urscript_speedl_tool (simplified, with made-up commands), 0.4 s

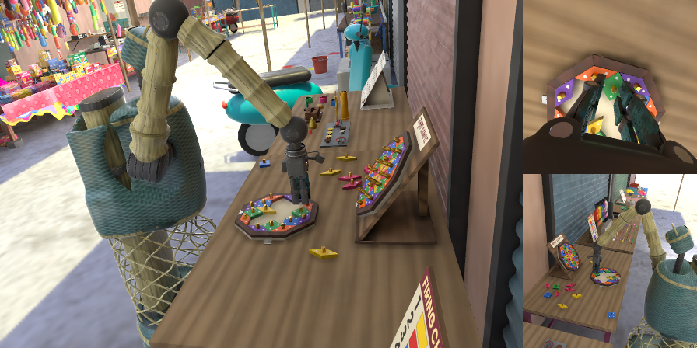R 36 634 1181, -1 100 0, -26 0 -97, 26. Base. Camera 707, -6 41 91, 99 15 0

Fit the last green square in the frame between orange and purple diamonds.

speedl(in_tool([0.112, -0.166, -0.009, 0.00, 0.00, 0.31]), a=5)
rq_move(195)
set_base([0.000, 0.000, 0.000])
